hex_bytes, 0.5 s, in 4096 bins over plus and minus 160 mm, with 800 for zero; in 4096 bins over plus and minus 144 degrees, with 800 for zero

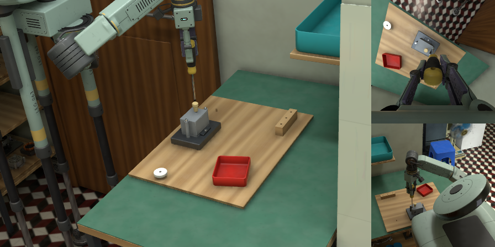R -75 742 1593, 0 100 0, 2 0 100, 31. Base. Camera 1008, -6 52 85, 99 11 0

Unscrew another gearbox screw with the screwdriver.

8017F47F7800802ACFFFF800800800
